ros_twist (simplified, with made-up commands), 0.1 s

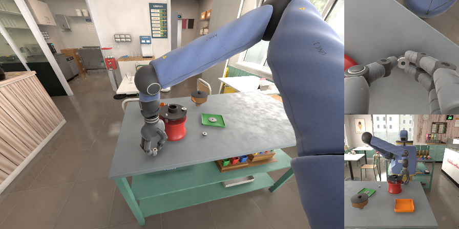R 527 23 867, 0 0 -100, -53 85 0, 12, tips 0 -18 176, 15 15 177, -15 17 178. Camera 143 -14 1336, 82 -10 -57, -12 -99 0

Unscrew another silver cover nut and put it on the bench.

twist: {linear: {x: 0.003, y: -0.002, z: -0.011}, angular: {x: 0.00, y: 0.00, z: 0.00}}
gripper: {position: 0.000}
thumb: {thumb_x: 0.000, thumb_y: 0.000, thumb_z: 0.000}
index: {index_x: 0.000, index_y: 0.000, index_z: 0.000}
middle: {middle_x: 0.000, middle_y: 0.000, middle_z: 0.000}
